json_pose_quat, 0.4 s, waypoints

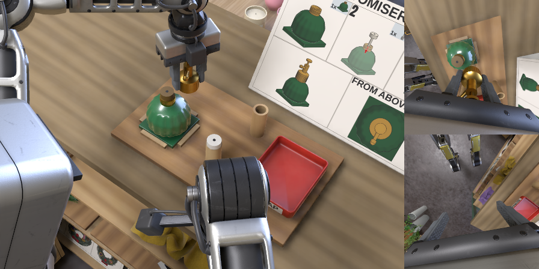R 341 19 261, 0 0 -100, 0 100 0, 110. L 360 471 157, -1 -1 -100, 96 28 -1, 42. Camera 267 -225 883, 11 60 -79, 99 -16 1
{"right": {"position": [0.341, 0.019, 0.261], "rotation": [0.001, 0.000, 1.000, 0.000], "gripper": 0.110}, "left": {"position": [0.360, 0.471, 0.157], "rotation": [0.001, -0.598, -0.801, 0.005], "gripper": 0.042}}

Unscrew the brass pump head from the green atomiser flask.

{"right": {"rotation": [0.000, 0.000, 1.000, 0.000]}, "left": {"position": [0.427, 0.463, 0.111], "rotation": [-0.001, -0.598, -0.801, 0.002], "gripper": 0.032}}
